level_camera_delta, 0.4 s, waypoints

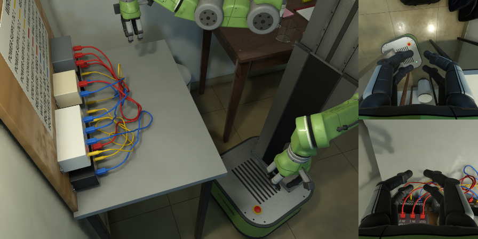R -174 646 934, 0 100 0, 38 0 -92, 21, tips 18 -19 147, 18 19 147, -18 19 147, -18 -19 147. L 316 790 399, 0 100 0, -98 0 -20, 20, tips 18 18 147, 18 -18 147, -18 -18 147, -18 18 147. Base. Camera 841, 0 78 63, 100 0 0

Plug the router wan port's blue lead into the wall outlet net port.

done
